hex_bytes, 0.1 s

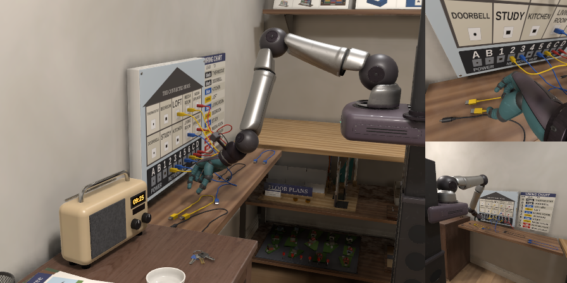R -54 532 1538, -45 84 -31, -57 0 82, 25, tips 15 18 125, 15 74 126, 6 43 74, -10 40 66, -21 39 59. Base. Camera 624, 0 24 97, 100 -1 0

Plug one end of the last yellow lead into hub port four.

7D57FA7FF87A864777D7180181D800801813801800800800800800800800800800800800800
